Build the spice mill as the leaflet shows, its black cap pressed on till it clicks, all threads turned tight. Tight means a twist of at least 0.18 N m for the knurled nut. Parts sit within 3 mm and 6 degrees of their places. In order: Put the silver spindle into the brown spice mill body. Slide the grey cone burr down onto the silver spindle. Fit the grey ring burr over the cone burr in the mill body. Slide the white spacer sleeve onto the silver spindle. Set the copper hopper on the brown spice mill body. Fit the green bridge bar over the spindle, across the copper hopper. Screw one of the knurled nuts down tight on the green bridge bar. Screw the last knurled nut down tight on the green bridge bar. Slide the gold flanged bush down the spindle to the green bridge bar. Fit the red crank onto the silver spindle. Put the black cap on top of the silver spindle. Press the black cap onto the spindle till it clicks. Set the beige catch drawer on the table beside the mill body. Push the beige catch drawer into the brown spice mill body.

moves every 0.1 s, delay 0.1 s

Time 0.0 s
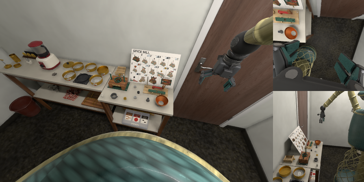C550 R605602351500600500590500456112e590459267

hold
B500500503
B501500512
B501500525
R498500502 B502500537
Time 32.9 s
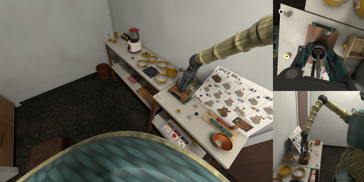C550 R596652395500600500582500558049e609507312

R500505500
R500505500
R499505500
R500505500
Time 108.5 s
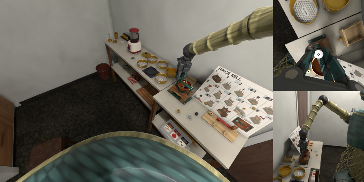C550 R587641408501600500600499491023e605508315

R502501500501525500500e489495502
R502501500501540500500
R502501500501550500500
R502501500501550500500
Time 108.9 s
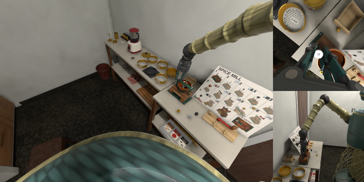C550 R587641408501600499584499446023e599506316

R502501500501546500500e477493504
R502501500501536499500e487496502
R503501500501527500500
R503501500501522500500
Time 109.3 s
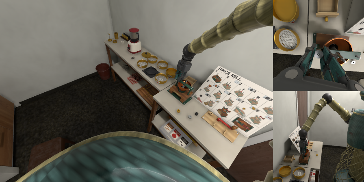C550 R587642408501600499538498407023e589503318

R500500500500498500500
hold
hold
hold
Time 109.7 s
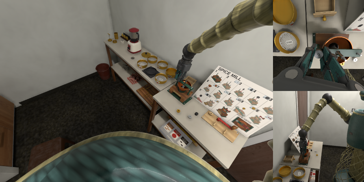C550 R587642408501600498535498406023e587503319

hold
R500500500500502500500
R500500500500504500500
R500500500500506500500
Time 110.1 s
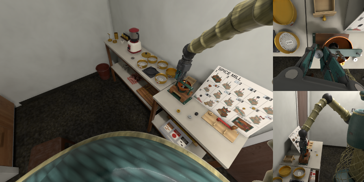C550 R587642408501600498534498406023e587503319

R500500500500507500500
hold
R500500500500503500500
hold
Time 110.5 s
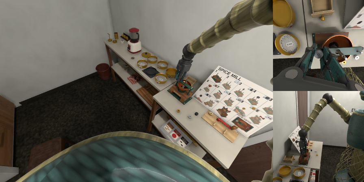C550 R587642408501600498528498404023e586503319

hold
R500500500500501500512
hold
hold
hold
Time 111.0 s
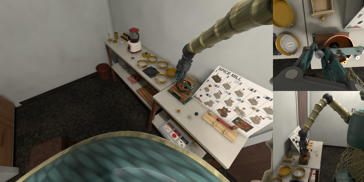C550 R587642408501600499528498404034e586503319

R501497498
R500492499
R500483499500496500500
R500472496500488500500
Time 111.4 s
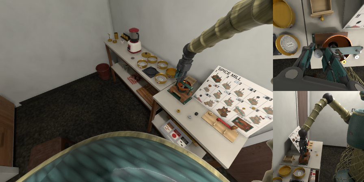C550 R587640408501600498527498404035e586502318

R502469489500482500512e516481480
R504474480500479500500
R507487470500473500500
R509502459499465500500
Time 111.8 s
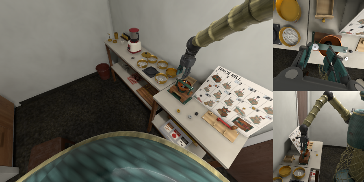C550 R588628403501600499549499413047e591494310

R510514452499457500500
R511520451499452501500e546500475
R511523450499449501500e549506475
R511524450499447501500e547508475
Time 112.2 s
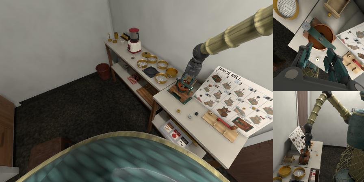C550 R593633384502600499591498458047e607490299

R510522451499448500500e544510475
R510521452500449500500
R511522451500450500500
R511523450499452501500e538514475
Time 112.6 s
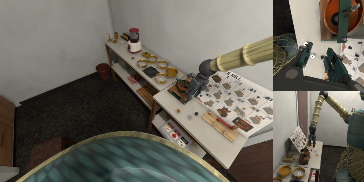C550 R598643362501600500593499536047e626494288

R509526457499458501500e533518482
R506531470500466500500e523521494
R503536483500473500500e514524507
R501536494499479500500e507525516
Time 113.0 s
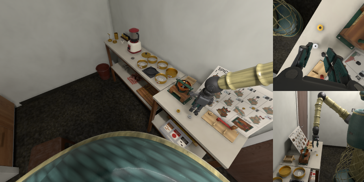C549 R602655344500600501553499585047e640501281

R500531499499486500500e503522517
R500520500500494500500e500513512
R500510500e499506507
R499503500
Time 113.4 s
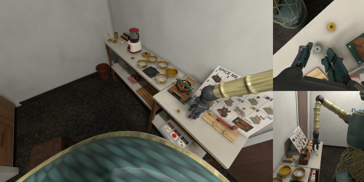C550 R602668342500600500532500595047e642510286

hold
hold
hold
R499503499
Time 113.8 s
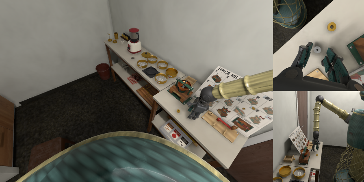C550 R602669342500600500533500595047e642511287

R498506498
R498511498
R498515498500501500500
R499513499
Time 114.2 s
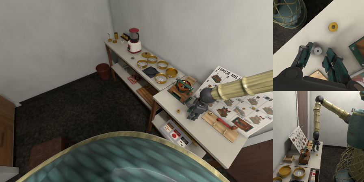C550 R602672341500600500533500594047e641512290

R500508500
hold
hold
hold
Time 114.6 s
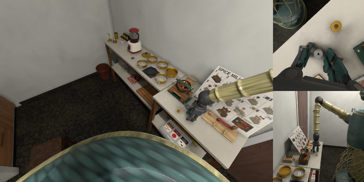C550 R602676341500600500534500594047e640514293

R499500500500500500460
R499500500500500500460
R500500500500500500460
R500500500500500500472
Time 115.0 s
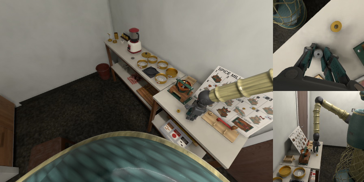C550 R602676341500600500534500594024e640514293

hold
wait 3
R500495500500499500500
R500489500500498500500e504495491
R500479501500493500500e507491484
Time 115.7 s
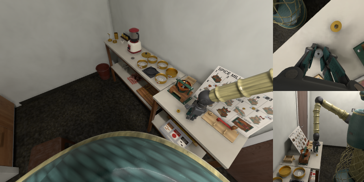C550 R602675341500600500533500594023e640514292

R500470504500488500500e509488479
R500460511500480500500e512487474
R501455518500474499500e515491473
R502455527500469499500
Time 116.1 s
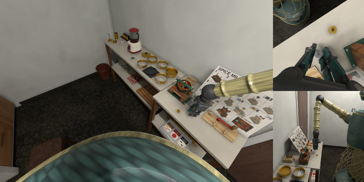C550 R602662343500600500515500599023e644508283

R503458534500465500500
R503464539500463500500
R504468542500463500500e508513501
R504470543500464500500e505514505
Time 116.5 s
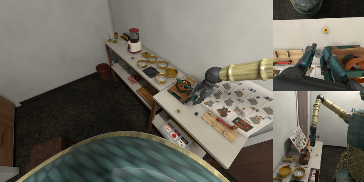C550 R603644357500600500464500593023e648508277

R504470542500466500500e502512508
R503473537501472500500
R501479530501479500500
R501487523501485499500
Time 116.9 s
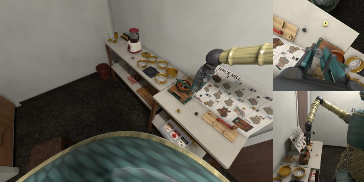C550 R605631375499600499424500565023e649514280

R501497516501490499500
R501510508500492500500
R500519503500492500500
R500518501
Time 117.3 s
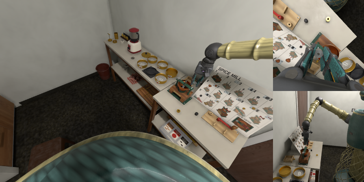C550 R605630382500600500413500550023e648516284

R499512500e503509503
R499505499e503506501
R500502499e501502500
R500500500
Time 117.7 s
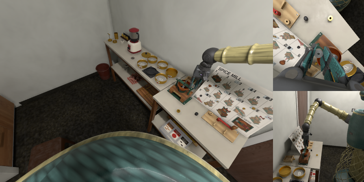C550 R605636382500600500411500546023e649520286

hold
hold
hold
R500501500
R501503501
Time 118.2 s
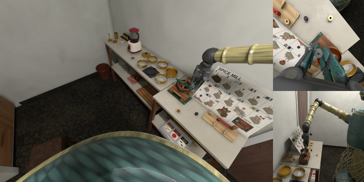C550 R605636383500600500411500547023e649520286

R501504501
R500505501
R500505500
R500505500
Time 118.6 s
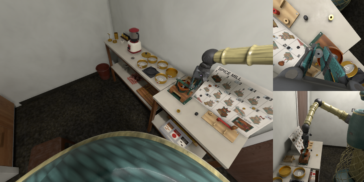C550 R606638383500600500411500547023e649521286

R499505500
R499505500
R500504500
R500499500
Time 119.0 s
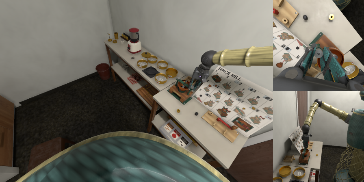C550 R606640383500600500411500547023e649522287

hold
hold
hold
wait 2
R500500500500522500500
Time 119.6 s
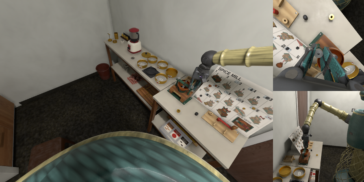C550 R606640383500600500411500547023e649522287

R500500500500545500500e489486504
R500500500500553500500
R500500500500553500500
R500500500500554500500e482481507
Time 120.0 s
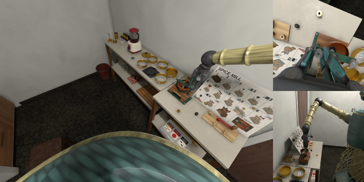C550 R606640383500600500447500585023e645517289

R500500500500555500500
R500500500500556500500
R500500500499556500500
R500500500499556500500e474481509
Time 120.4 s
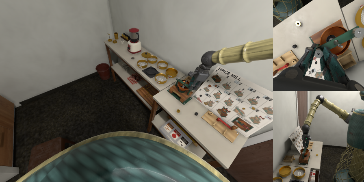C549 R605640383499600500528500596023e636508292

R500500500499555500500
R500500500499555500500
R500500500499556500500
R500500500499556500500e466484511
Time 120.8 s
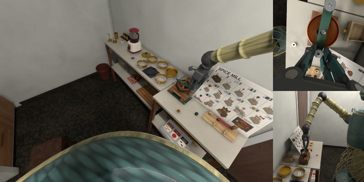C549 R605640383499600500590501543023e623499296

R501500500499556500500
R501500500500556500500
R501500500500556500500
R501501500500556500500e463491513
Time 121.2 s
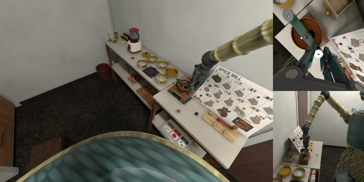C550 R605640383499600500592501460023e607492301

R501501500499556500500
R501501500499556500500
R501501500499555499500
R501501500499556499500e459499513
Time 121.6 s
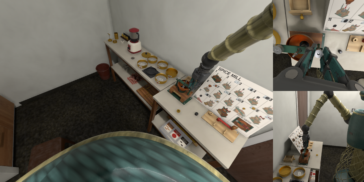C550 R605640383498600501530501405023e591489307

R502501500499555499500
R502501500499555499500
R502501500499555499500
R502500500499551499500
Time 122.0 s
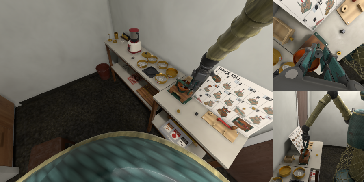C550 R605640383499600501448500414023e574490312

R502500500500546499500e475506508
R502500500500539499500e488503504
R503500500500522500500
hold
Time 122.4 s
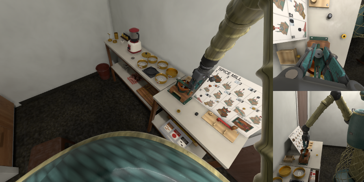C550 R605640383500600500405500468023e563492315

hold
R501500500500500500500
hold
hold
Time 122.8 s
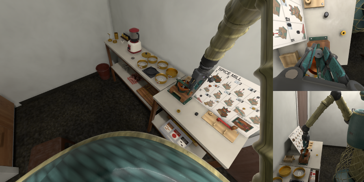C550 R605640383500600500403500474023e563492315

hold
hold
R500500500500500500500
hold
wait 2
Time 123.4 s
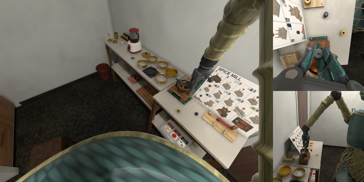C550 R605640383500600500403500475023e562492315

R500500500500500500500
hold
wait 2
R501500500500474500513
R502501500500450500500
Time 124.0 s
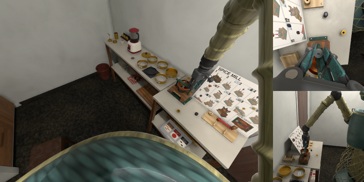C550 R605640383500600500403500476023e562492316

R502501500500443500500
R500500499500443500500
R498499500500442500500e542496487
R498499500500443500500
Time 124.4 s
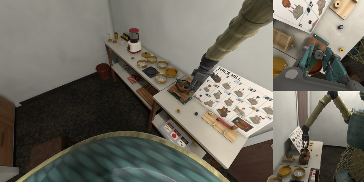C550 R606641383500600500449500414036e576489311

R500500500500444500500
R500501500500443500500e542504486
R499500500500444500500
R499500500500444500500
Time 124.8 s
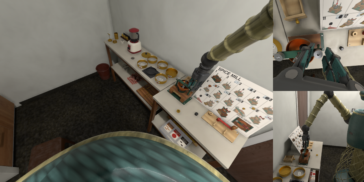C550 R606640383500600500534500406036e595490306

R499500500500443500500
R499500500500443500500
R500500500500443500500e541515486
R500500500500443500500
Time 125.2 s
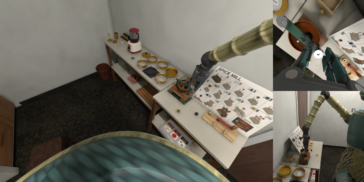C550 R605640383500600500593500464036e611494301

R500499500500444500500
R499500500500444500500
R499500500500444500500e534522488
R499500500500443500500
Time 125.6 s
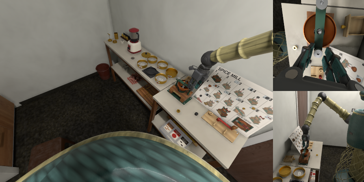C550 R606640383500600500588500548036e627502295

R500500500500444501500
R499500500500444500500
R499500500501444500500e523521491
R499499500501444500500
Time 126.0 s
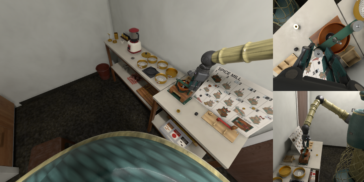C550 R605640383500600499521501598036e638511291

R500500499500447500500e519520493
R500500500500447500500
R500501500500447500500
R499500500500447500500e513518495
